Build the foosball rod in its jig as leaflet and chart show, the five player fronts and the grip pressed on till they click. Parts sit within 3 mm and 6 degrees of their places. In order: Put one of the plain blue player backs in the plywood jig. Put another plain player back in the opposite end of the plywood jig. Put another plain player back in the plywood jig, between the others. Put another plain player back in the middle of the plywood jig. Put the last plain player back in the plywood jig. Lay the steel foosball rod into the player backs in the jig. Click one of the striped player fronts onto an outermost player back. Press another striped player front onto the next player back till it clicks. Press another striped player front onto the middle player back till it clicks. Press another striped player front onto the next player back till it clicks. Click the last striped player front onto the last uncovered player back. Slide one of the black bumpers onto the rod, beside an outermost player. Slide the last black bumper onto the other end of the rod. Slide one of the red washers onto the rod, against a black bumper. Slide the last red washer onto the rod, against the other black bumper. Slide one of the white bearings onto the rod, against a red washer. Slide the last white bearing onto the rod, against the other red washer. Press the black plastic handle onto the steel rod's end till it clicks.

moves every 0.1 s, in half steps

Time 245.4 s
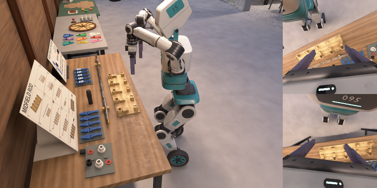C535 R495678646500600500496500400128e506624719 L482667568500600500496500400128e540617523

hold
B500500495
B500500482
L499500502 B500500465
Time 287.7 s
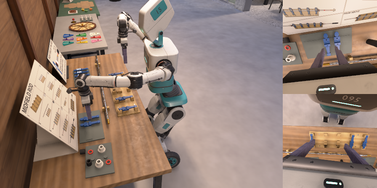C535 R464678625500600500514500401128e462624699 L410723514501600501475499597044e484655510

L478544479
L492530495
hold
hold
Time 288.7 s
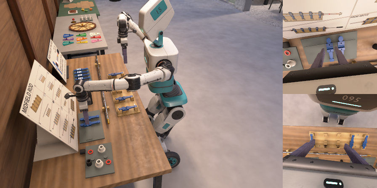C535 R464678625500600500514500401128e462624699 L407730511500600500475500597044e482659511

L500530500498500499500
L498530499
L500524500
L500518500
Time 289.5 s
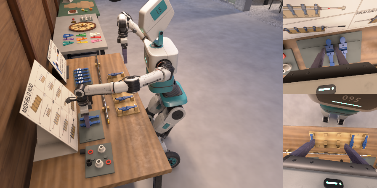C535 R464678625500600500514500401128e462624699 L407738511500600500475501597044e481662511

L500500500500500500460
L500500500500500500460
L500500500500500500460
hold
hold
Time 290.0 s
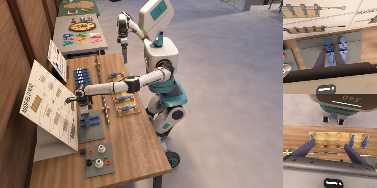C535 R464678625500600500514500401128e462624699 L407738511500600500475501597031e481662511

L500500500500500500468
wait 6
R487500509500512500500 L500466500
R474498519500522500500 L501434503
R465498525500530500500 L509420520
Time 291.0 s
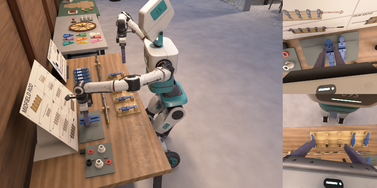C535 R462678627500600500505500400128e462624701 L407731511500600500475500597031e482659511

R460498527500536500500 L521426542503500499500
R459498528500536500500 L534454566
R460498529500536500500e508498521 L545486587506500499500e524478484
R459498528500536500500 L548502596507500497500
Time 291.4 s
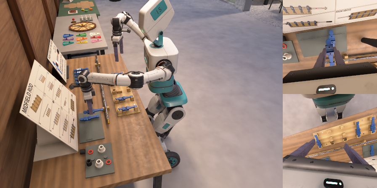C535 R453677633501600500478500403128e463625706 L414720525500600501475499597031e488652508

R459496528502536501500 L548504596507500497500
R460498529502536501500 L548504596507500497500
R463500529499536502500 L548502596507500497500
R466500531499536502500 L548502596507500497500
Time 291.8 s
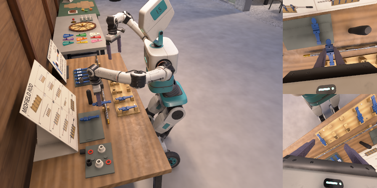C535 R444677640500600500452500413128e464626710 L425721546501600505475495597031e490651507

R468500532500536500500 L547502598507500497500e497486508
R471502531502536501500 L548502596506500499500
R475504532502536501500e511496516 L548502596506500499500
R480504532500536500500e513498520 L548502596507500497500
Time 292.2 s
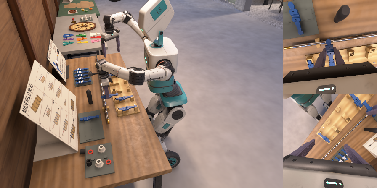C535 R437677647500600500429500430128e466626714 L435721568502600508475492596031e488648510

R481504533500536500500e512502522 L548500596507500497500
R483504534500536500500 L548502596506500499500
R485504535500534500500 L547502594507500500500
R488506530500530500500 L545506590
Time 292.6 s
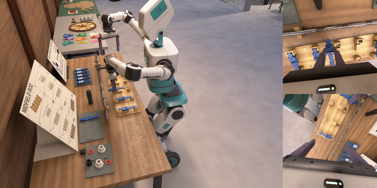C535 R434678654500600500412500452128e468627719 L446722589502599512475489596031e483645517

R490506524502526501500 L540514579506500499500
R491504518502518501500 L526526552
R494502513500512500500 L511534524
R498500506500506500500 L503526507
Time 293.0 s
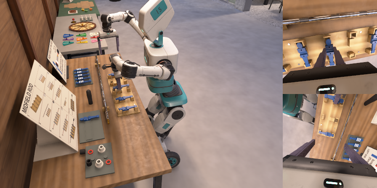C535 R432679659500600500406500466128e469628722 L452727601503599515474487596031e477645523

hold
R500500500
hold
hold
hold
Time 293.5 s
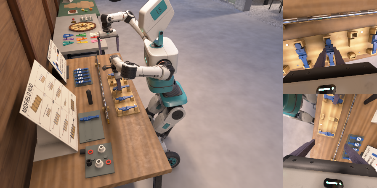C535 R432679659500600500406500466128e469628722 L452728601503599515474486596031e477646523

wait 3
L500504500501502498500
L500508500
L500510500
L500508500
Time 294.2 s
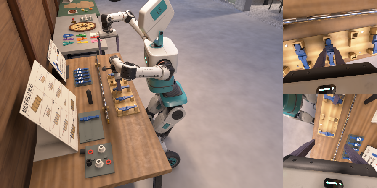C535 R432679659500600500406500466128e469628722 L452730601504599515475486596031e477647523

L498504499
L497504498499500502500
L497506498498498506500e503488502
L498506499498498511500
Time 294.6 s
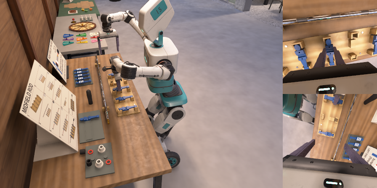C535 R432679659500600500406500466128e469628722 L451730601501599515475486596031e477646523

L500506496497500508500
L502504494497500501500
L503506495491500499500
L504506498485500498500
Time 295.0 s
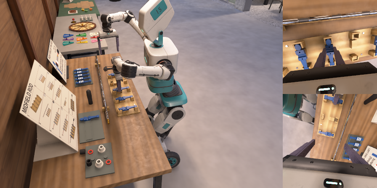C535 R432679659500600500406500466128e469628722 L452731601498599512475488596031e477644524

L501506498482502495500
L500508500483502497500
L500506500489500498500
hold
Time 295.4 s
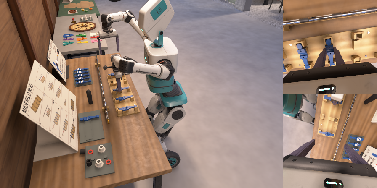C535 R432679659500600500406500466128e469628722 L452732601502600501475500597031e473643532

hold
L500504500501500503513
hold
hold
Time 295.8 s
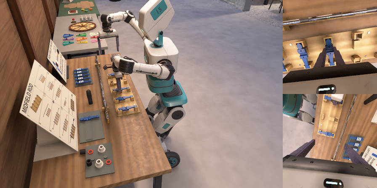C535 R432679659500600500406500466128e469628722 L452732601502600501475500597031e473643532

hold
hold
hold
hold
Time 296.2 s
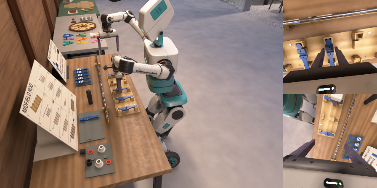C535 R432679659500600500406500466128e469628722 L452732601501600501475500597044e473643532

hold
R494504510500512500500 L500468500
R489508521500524500500 L496436495
R485510531500532500500 L483430475
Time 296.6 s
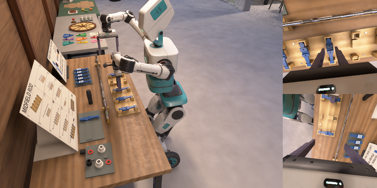C535 R431680661500600500403500475128e470628723 L451725600500600501475499597044e475640531

R483512534500536500500e513502517 L468444449
R483514534500538500500 L453472428
R485514535500536500500 L446494417
R487514536502536501500 L445506411
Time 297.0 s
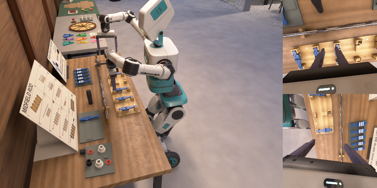C535 R427683669500600500400500503128e472630728 L442718586501600501475499597044e481641521

R490512539502538501500 L443508410
R494512539500536500500 L442506412
R499514539500536500500 L444504413e513512480
R501514540500538500500 L445506411
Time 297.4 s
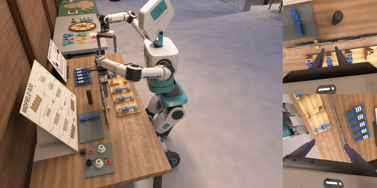C535 R426686678500600500405500531128e475632733 L430719566501600501475499597044e484646515

R503512540500536500500 L443504410
R507514542500536500500e522508525 L443506410
R508514543500536500500 L442506412
R508512543500536500500 L444504413
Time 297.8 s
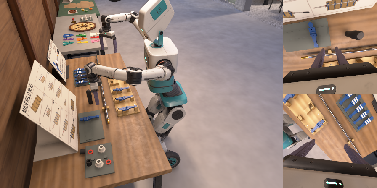C535 R427689687500600499418500557128e480635739 L417720546501600501475499597044e484650513

R511514542501538498500 L443506414
R516514543501538498500 L445512418498502503500
R519512545503536499500 L451520427
R522512544500536500500 L469534452
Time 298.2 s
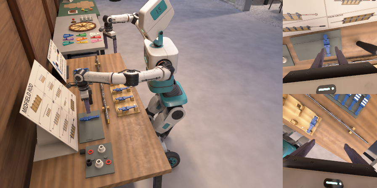C535 R430692697500600500438500578128e485640745 L406723528501600501476499597044e479654516

R523514545500536500500 L483542478
R528514549501536498500 L493528493
R531512548501536498500 L497508501
R533512549500536500500e530552531
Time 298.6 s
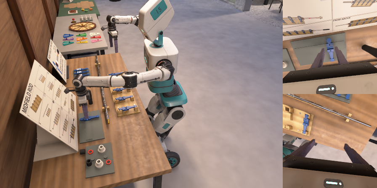C535 R436695707500600500462500593128e493648753 L403729525500600501476499597044e478658516

R531514548500536500500e528556527
R528512541501532498500e523546519
R521508530501524498500
R513504517501512498500
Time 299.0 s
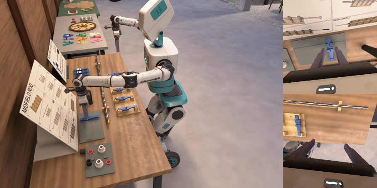C535 R442697716500600499485501599128e498658758 L403729525500600500476500597044e478658516

hold
R500500500
hold
hold
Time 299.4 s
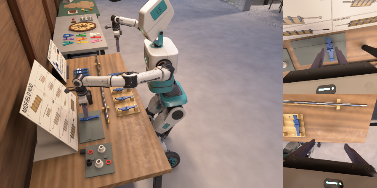C535 R443697717500600500487500599128e499659758 L403729525500600500476500597044e478658516

hold
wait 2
L500514500498498499500
L499526502
L499532502500498500500
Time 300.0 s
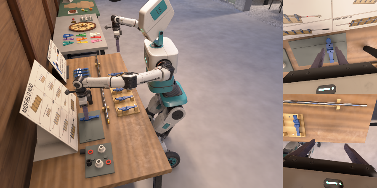C535 R443697717500600500487500599128e498659758 L403733525501600500475500597044e477659517

L500530500
L501524498
L500518500
L500510500
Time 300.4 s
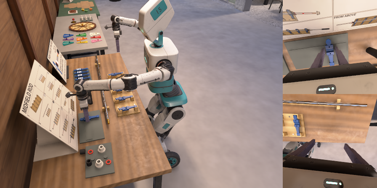C535 R443697717500600500487500599128e498659758 L403737525500600500474500597044e477661516

L500506500
hold
hold
L500500500500500500460
L500500500500500500460
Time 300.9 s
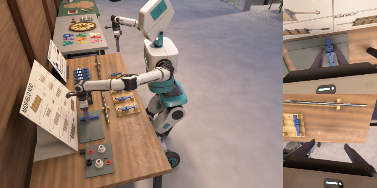C535 R443697717500600500487500599128e498659758 L403738525500600500474500597044e477662516

L500500500500500500460
L500500500500500500466
hold
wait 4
L500466500
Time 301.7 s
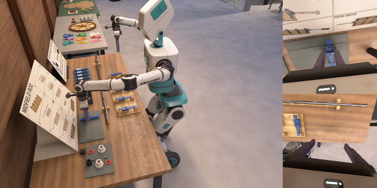C535 R443697717500600500487500599128e498659758 L404737525501600500474500597031e477662516

L502432504e507460504
L513418520e513454499
L528426541501500498500e519460493
L543456563503500499500
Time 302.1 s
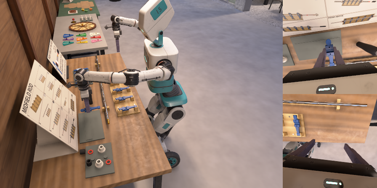C535 R443697717500600500487500599128e499659758 L408721531500600500474500597031e480653515

L555486582504500498500
L560500589504500498500
L559502594506500499500
L556502594507500497500
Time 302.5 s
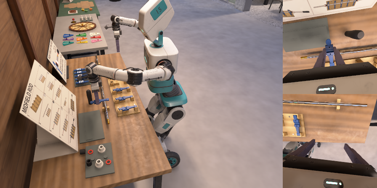C535 R443697717500600500487500599128e498659758 L421721551500600503474497597031e485649512

L554502595
L551502599504500498500e492484516
L548502601506500499500e486484522
L543502600507500497500e481486526
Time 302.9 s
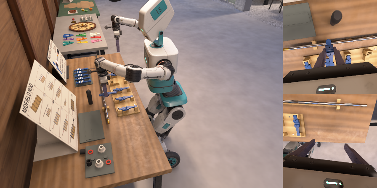C535 R443697717500600500487500599128e498659758 L432721573501600506474495596031e484646515

L540502601507500497500
L539502603506500499500
L538502602506500499500
L532502603506500499500
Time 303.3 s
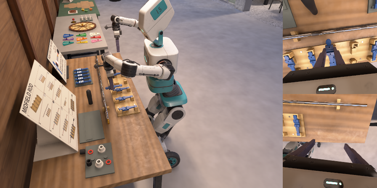C535 R443697717500600500487500599128e499659758 L440721595502600509474492596031e477644524

L526502606506502499500
L519502609507502500500
L513502607507500500500e470494573
L507506601506500499500
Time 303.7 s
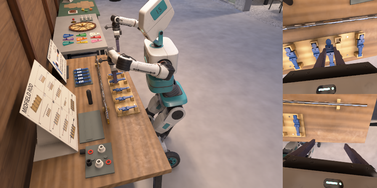C535 R443697717500600500487500599128e498659758 L444722619503599513475489596031e470642539

L504512592506500499500
L502526560
L500536526
L498524506
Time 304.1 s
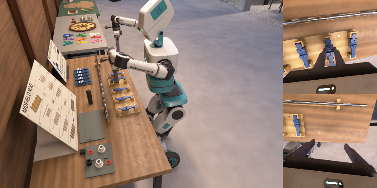C535 R443697717500600500487500599128e498659758 L444728630504599514475487596031e465645551

L500508500502500501500
hold
hold
hold
L500500500
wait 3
L500506500
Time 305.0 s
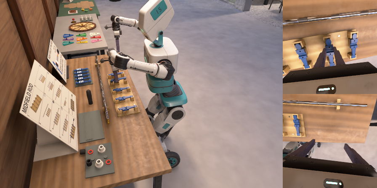C535 R443697717500600500487500599128e498659758 L444728630503599515475486596031e465646550

L502512501
L502512501
L500508500
L497506498
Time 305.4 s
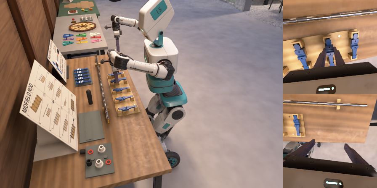C535 R443697717500600500487500599128e498659758 L445730630503599515475486596031e465646551

L494506498499500502500
L494508498497498508500
L499508497495498511500
L502506494
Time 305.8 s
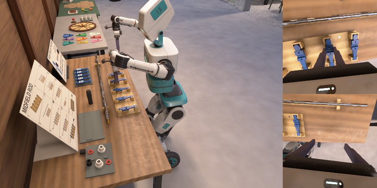C535 R443697717500600500487500599128e498659758 L444731630497599513475486596031e466644551

L502504494
L502506494492498497500
L502508497486498496500
L501508498482500495500
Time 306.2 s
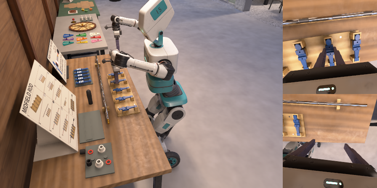C535 R443697717500600500487500599128e498659758 L444732630498600508474492596031e465644555

L500506500483500497500
L500504500489500498500
hold
L500504500
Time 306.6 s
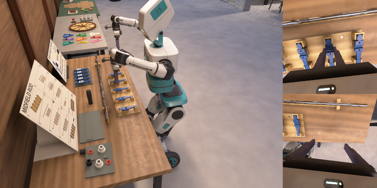C535 R443697717500600500487500599128e498659758 L444732630500600500474500597031e465644561

hold
L500504500500500500513
hold
hold
hold
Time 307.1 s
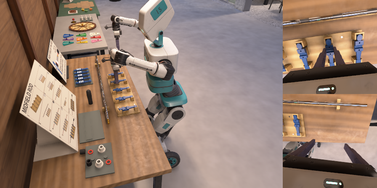C535 R443697717500600500487500599128e498659758 L444732630500600500474500597037e465644560

hold
hold
hold
hold
L500468500
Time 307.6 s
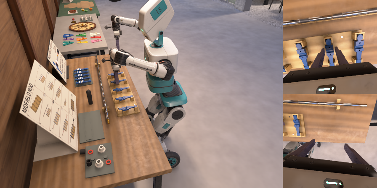C535 R443697717500600500487500599128e498659758 L444732630501600500474500597044e464644561

L500438500
L500430500
L500440500
L499466502
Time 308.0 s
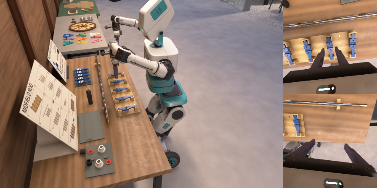C535 R443697717500600500487500599128e498659758 L444718630500600500474500597044e467638559

L500490500
L500500500
hold
B499500501
B496500505
